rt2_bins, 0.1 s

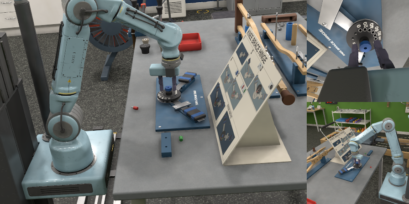R 441 122 862, -1 -1 -100, -99 15 1, 35. Base. Camera 447 -1239 1527, -5 88 -47, 100 1 -9

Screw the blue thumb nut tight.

0 128 130 128 129 128 169 130 128 128 128
